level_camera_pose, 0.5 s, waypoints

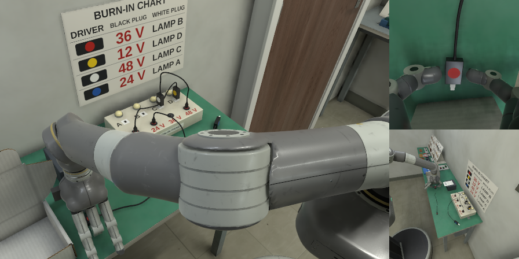R -206 743 457, 2 100 -3, 53 -4 -85, 35, tips 0 -30 158, 30 123 159, 0 28 161, -30 122 159. Base. Camera 754, 6 67 74, 100 -8 0
R449686364502600497553496415035t500500500i500500500m500500500r500500500 B500500500

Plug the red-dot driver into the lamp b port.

R448688364502600497553497415025t500507499i500502498m500495499r500503497
